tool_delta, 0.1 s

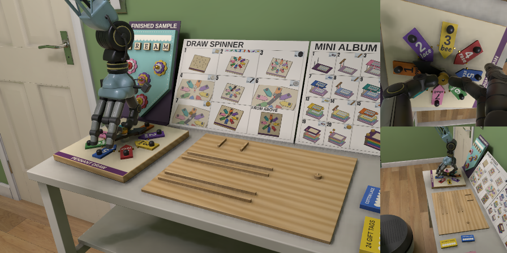R -236 435 1000, -5 99 -10, -45 -11 -89, 20, tips 0 -23 158, 30 102 174, 0 20 159, -30 95 176. Camera 495, -3 40 92, 100 8 0

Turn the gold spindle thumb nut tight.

R499499503501500501485t500509495i500500500m500486494r500500500
